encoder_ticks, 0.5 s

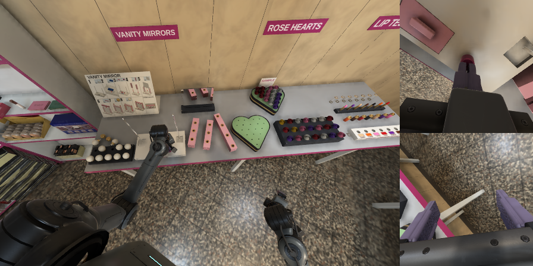R joints -6 36 -26 124 -10 -88 -37, 410 -269 120, 43 -27 -86, -89 5 -46, 94. L joints -3 7 5 106 30 -105 30, 398 356 71, 0 0 -100, 90 -43 0, 3. Torso joints 579. Base. Head 29 61. Camera 217 32 835, 43 24 -87, 49 -87 0
1975,2459,1756,3456,1939,1044,1629,94,2014,2132,2110,3249,2395,853,2388,3,579,0,0,2048,2383,2740

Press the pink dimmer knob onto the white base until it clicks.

1975,2459,1756,3456,1939,1044,1629,94,2013,2123,2115,3234,2395,870,2380,0,579,0,0,2048,2383,2740
